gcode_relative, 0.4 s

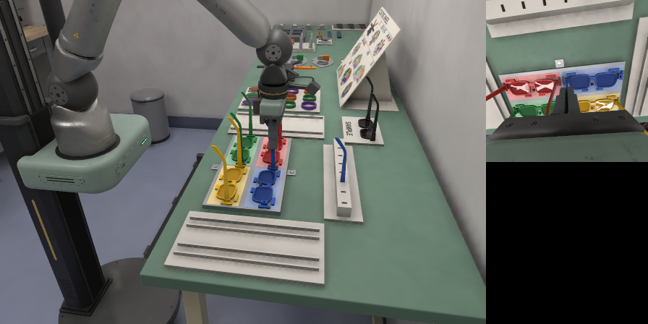R 538 -5 94, 0 0 -100, -2 -100 0, 3. Camera 622 -803 522, -17 84 -51, 98 18 -3

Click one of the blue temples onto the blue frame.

G91 G1 X0.1 Y0.1 Z5.5 A0.0 B0.0 C0.0 S14.3
